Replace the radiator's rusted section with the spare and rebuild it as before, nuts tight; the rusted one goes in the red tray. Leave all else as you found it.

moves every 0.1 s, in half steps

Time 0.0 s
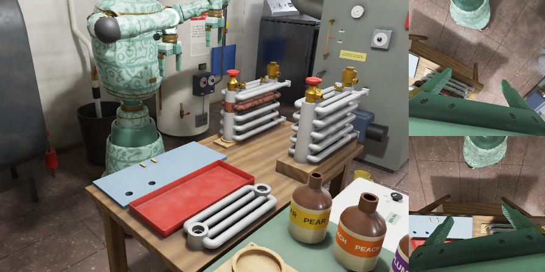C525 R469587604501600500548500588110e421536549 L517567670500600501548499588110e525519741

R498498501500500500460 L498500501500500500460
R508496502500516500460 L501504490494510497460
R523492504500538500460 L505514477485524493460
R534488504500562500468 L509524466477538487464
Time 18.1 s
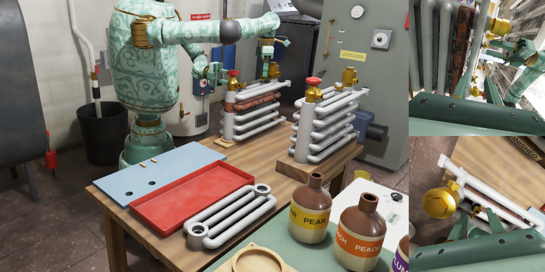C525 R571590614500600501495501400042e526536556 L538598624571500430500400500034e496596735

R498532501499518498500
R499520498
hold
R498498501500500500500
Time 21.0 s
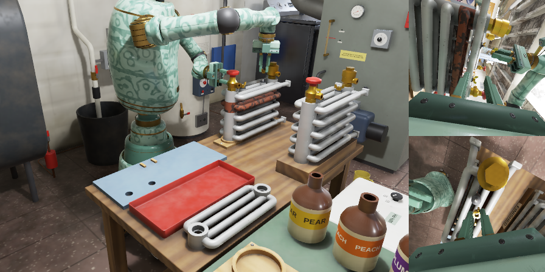C525 R569584608500600500599500487016e524527551 L538598624571500429500400500034e495596735

R472490391
R467498382
R466508380
R463518380
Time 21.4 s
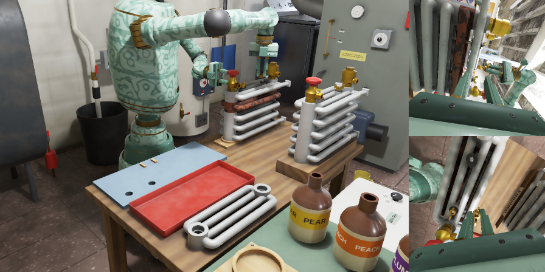C525 R563584583501600501599499487016e513527529 L538598624571500429500400500034e496596735

R463526382
R460534385
R456542390
R452552398
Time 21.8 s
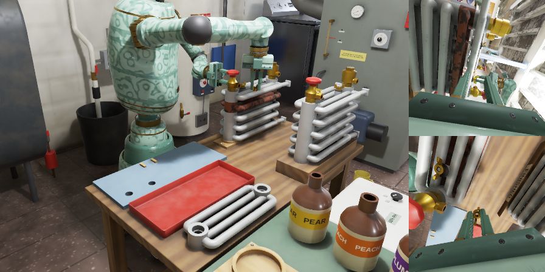C525 R554591557500600501599500487016e498531511 L538598624571500429500400500034e496596735

R449560403
R444566414
R438574422
R433580435
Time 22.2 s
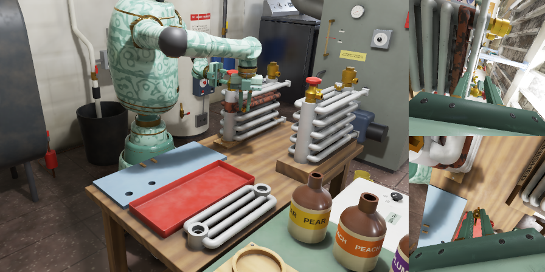C525 R542606538500600500599500487016e481538500 L538598624571500429500400500034e496596735

R428584452
R421588472
R417588493
R417584513
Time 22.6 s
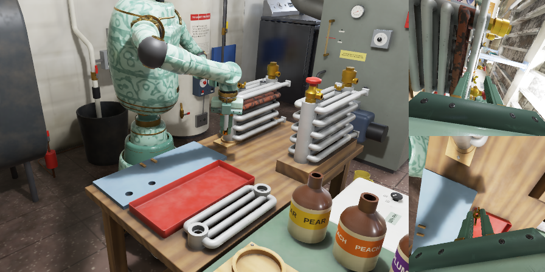C525 R523628531500600500599500487016e465546495 L538598624571500429500400500034e496596735

R419582526
R432576532
R450566531
R475558519
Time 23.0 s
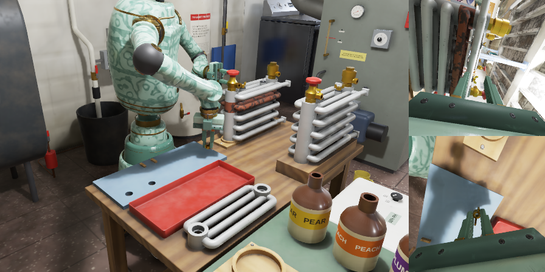C525 R510643537500600500599500487016e465550495 L538598624571500429500400500034e496596735

R492552506
R497530500
hold
R500500500
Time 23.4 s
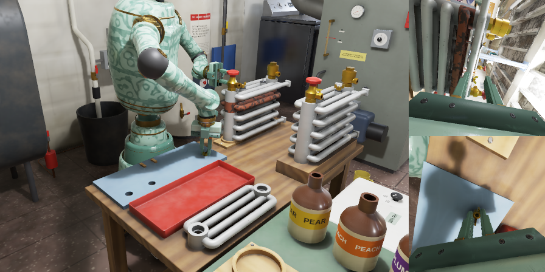C525 R509650538500600500599500487016e467553496 L538598624571500429500400500034e496596735

hold
hold
R500504500
R500506500
R500508500
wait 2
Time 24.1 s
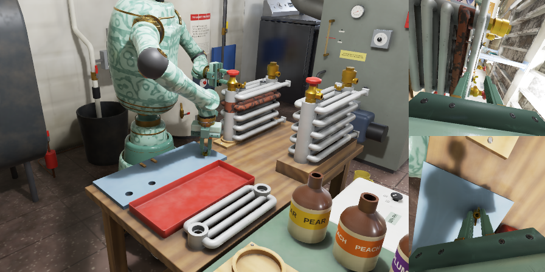C525 R509650538500600500599500487016e468553496 L538598624571500429500400500034e496596735

R500508500501500502526
hold
hold
hold
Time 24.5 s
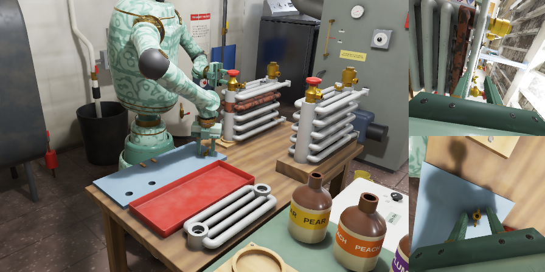C525 R509651538500600501599501487042e468553496 L538598624571500430500400500034e496596735

R500488500
R500470500
R502444499
R503416500
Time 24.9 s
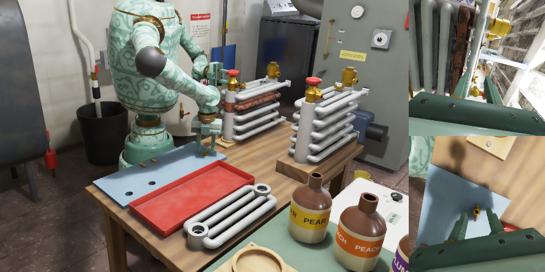C525 R510645538500600501599500487042e465551495 L538598624571500429500400500034e496596735

R508394504
R516382508500502500500
R519380515
R518378524e507470500
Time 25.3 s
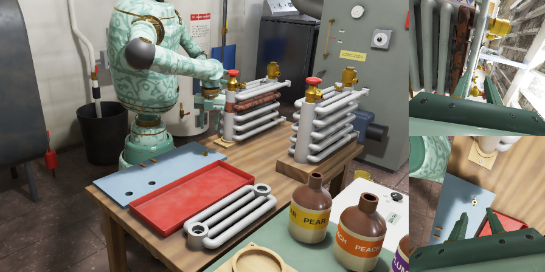C525 R513620539500600501599500486042e459545494 L538598624571500430500400500034e496596735

R517378532
R517378535500502500500
R518380537
R522380541500502503500
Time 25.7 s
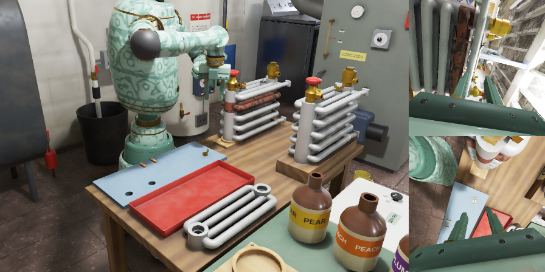C525 R517590547501600500599499485042e468536495 L538598624571500430500400500034e495596735

R525382546
R529384548e565442529
R533390556e567436535
R540396565500502500500e572434545
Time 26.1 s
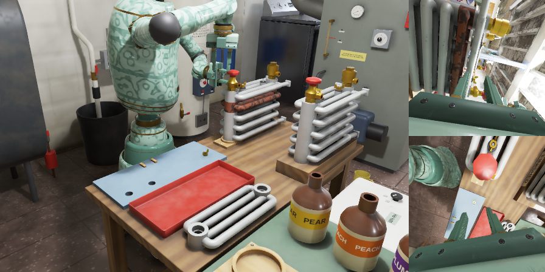C525 R522568557500600500599500484042e479526500 L538598624571500430500400500034e495595735

R549418573
R556450580
R556496580
R557542577
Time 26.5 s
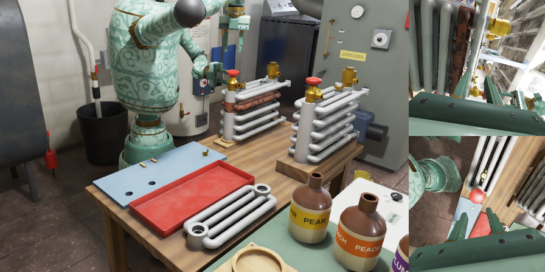C525 R534558574499600500599501483042e496517513 L538598624571500430500400500034e496596735

R554576567
R545598556502502499500
R533592543
R522572529
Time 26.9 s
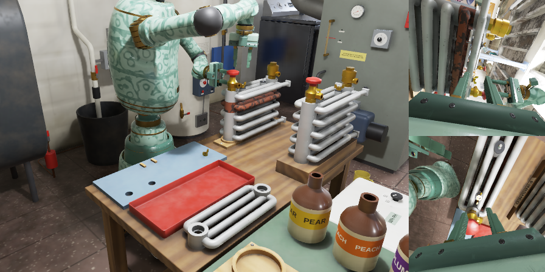C525 R544576586499600500598501483042e509526523 L538598624571500430500400500034e496596735

R511546517
R505520506
hold
hold
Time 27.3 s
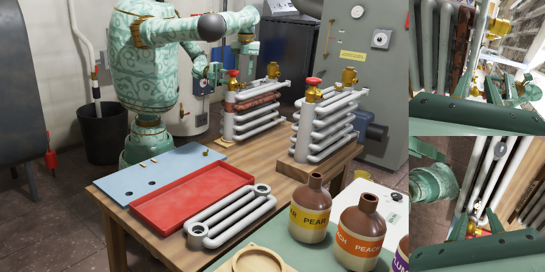C525 R545582588499600500598501483042e511529524 L538598624571500429500400500034e496596735

R498500501
hold
hold
R500508500
R500520500
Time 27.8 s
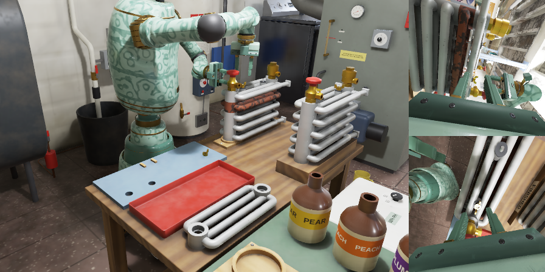C525 R546584588500600501598501483042e511530524 L538598624571500429500400500034e496596735

R500530500
R500536497
R499538498500502500500
R500534500
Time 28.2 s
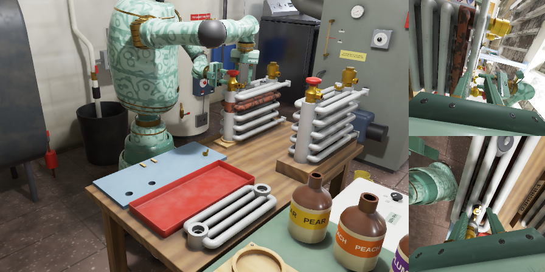C525 R546592588499600501598501482042e511534524 L538598624571500429500400500034e496596735

R500526500
R498516501
R497508500
hold
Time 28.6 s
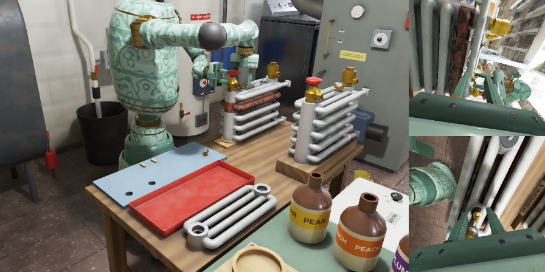C525 R546595588499600501598501482042e511536524 L538598624571500429500400500034e496596735

hold
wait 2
R500498500499500498460
R500498500499500498460
R498500501500500500460
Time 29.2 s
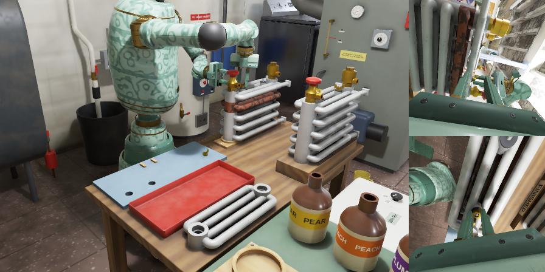C525 R546595588500600500598500481017e511536524 L538598624571500429500400500034e496596735

hold
hold
hold
R498500501500472500500
R500500500500428500500
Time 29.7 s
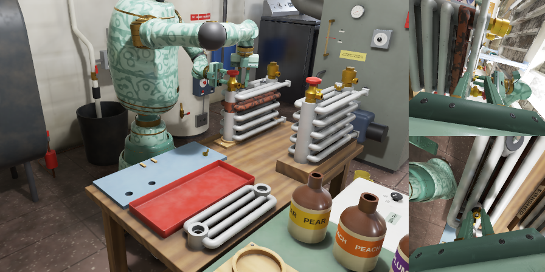C525 R546595588500600500600500497017e511536524 L538598624571500429500400500034e496596735

R500500500501398502500
R500500500501390502500
R500500500500388500500
R500500500500390500500
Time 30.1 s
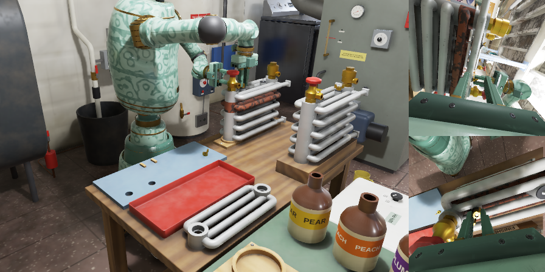C525 R546595588500600500569500572016e511531524 L538598624571500429500400500034e496596735

R500500500500390500500
R500500500500390500500
R500500500500414500500
R500500500500460500500
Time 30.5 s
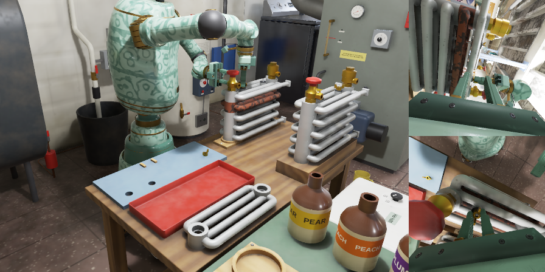C525 R546595588500600500508500600016e511528525 L538598624571500429500400500034e496596735

hold
hold
R500500500500500500532
hold
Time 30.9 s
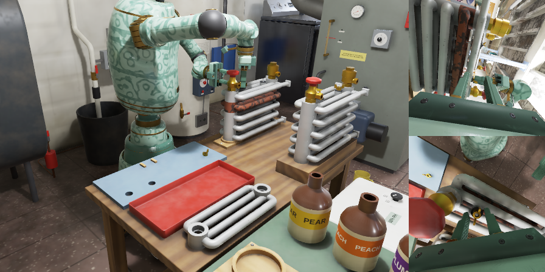C525 R546595588500600499506501600047e511527525 L538598624571500429500400500034e496596735

hold
hold
R500496503
R507490510
R517484519
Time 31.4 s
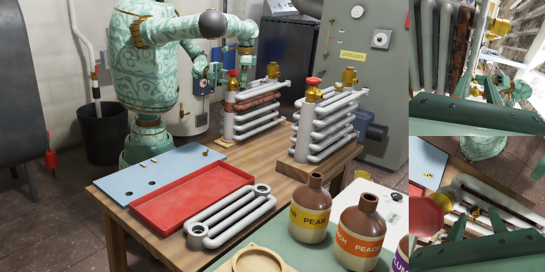C525 R547594589500600499506501600048e512527526 L538598624571500430500400500034e496596735

R528488527
R532496531
R518500539
R497498545
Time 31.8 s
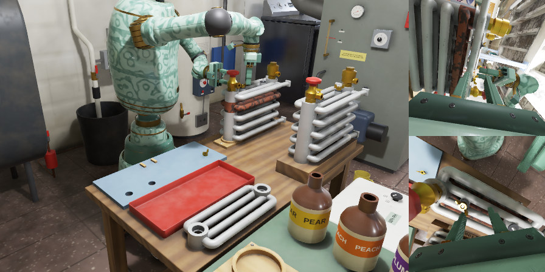C525 R552593596499600499506501600049e516526534 L538598624571500430500400500034e496596735

R468498537
R445498520
R441498492
R451498469
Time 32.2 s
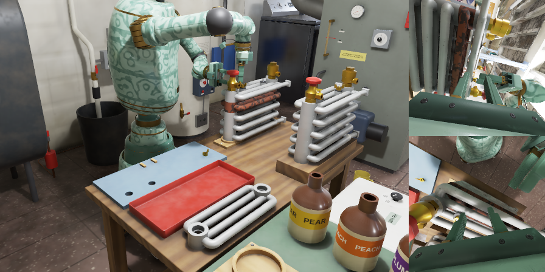C525 R543592600500600499506501600048e516526533 L538598624571500429500400500034e496596735

R479498456
R508500451
R535500460
R554500479
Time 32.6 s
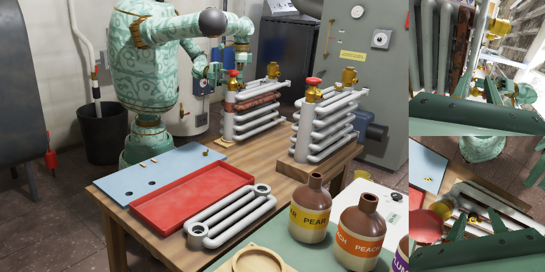C525 R543592591500600500506500600048e512526526 L538598624571500429500400500034e496596735

R558500506
R546498530500500500500
R520498545
R491498550
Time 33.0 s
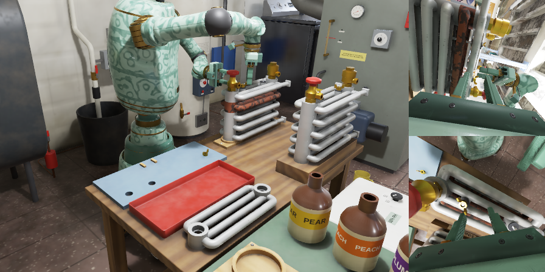C525 R553592595499600500506500600049e516526533 L538598624571500430500400500034e496596735

R462498539
R443498521
R442498494
R451498472
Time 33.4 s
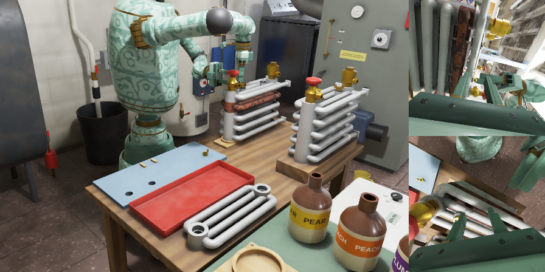C525 R543592600500600500506500600048e516526533 L538598624571500429500400500034e496596735

R479498456
R507498450
R532500460
R553500477
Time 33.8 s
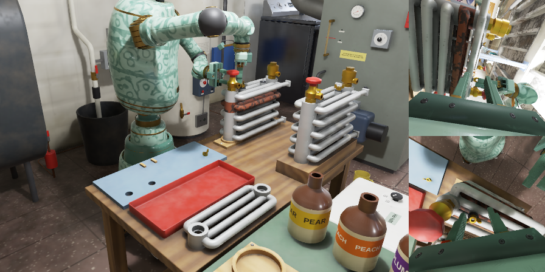C525 R543592591500600500506500600048e511526526 L538598624571500429500400500034e496596735

R558500506
R548498529
R520498545
R491498550
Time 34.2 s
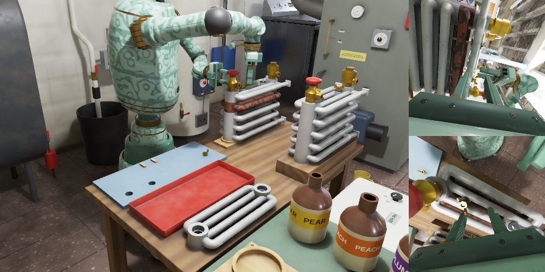C525 R553592595499600500506500600049e516526534 L538598624571500430500400500034e496596735

R465498540
R446498521e498506494
R441498495
R450498471
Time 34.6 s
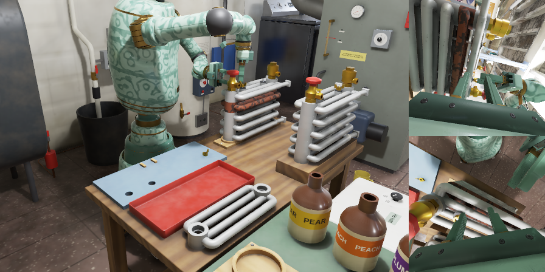C525 R543592600500600500506500600048e516526533 L538598624571500429500400500034e495596735

R476500455
R505500451
R532500460
R555498476
